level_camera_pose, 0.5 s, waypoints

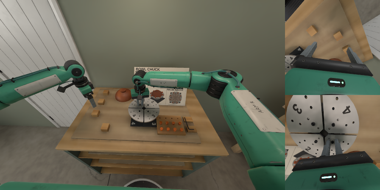R -16 489 457, -1 100 0, -98 -1 -18, 16. L -323 417 417, 0 100 -1, -69 0 72, 104. Base. Camera 603, 0 66 75, 100 0 0
R496622364499600500402499482016 L419604354500600499431500572104 B500500500

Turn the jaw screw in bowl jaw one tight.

R496622364499600500400499500000
